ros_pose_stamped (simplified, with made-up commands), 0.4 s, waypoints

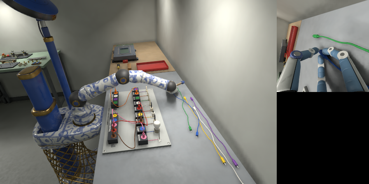R 747 196 12, 28 78 -55, -19 -52 -83, 14, tips 0 -22 147, 11 0 144, -11 0 144. Base. Camera 412 -934 702, 4 85 -52, 99 -9 -7
pose: {position: {x: 0.7474, y: 0.1959, z: 0.0120}, orientation: {x: -0.868, y: 0.151, z: -0.080, w: 0.466}}
gripper: {position: 0.0138}
thumb: {thumb_x: 0.0000, thumb_y: -0.0222, thumb_z: 0.1466}
index: {index_x: 0.0112, index_y: 0.0001, index_z: 0.1441}
middle: {middle_x: -0.0113, middle_y: -0.0001, middle_z: 0.1440}
base: {forward: 0.0000, left: 0.0000, turn_left: 0.000}

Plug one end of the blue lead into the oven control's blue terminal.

pose: {position: {x: 0.7365, y: 0.1869, z: 0.0420}, orientation: {x: -0.868, y: 0.151, z: -0.081, w: 0.466}}
gripper: {position: 0.0120}
thumb: {thumb_x: 0.0000, thumb_y: -0.0224, thumb_z: 0.1466}
index: {index_x: -0.0096, index_y: -0.0027, index_z: 0.1331}
middle: {middle_x: 0.0089, middle_y: -0.0035, middle_z: 0.1329}
base: {forward: -0.0002, left: -0.0001, turn_left: 0.000}
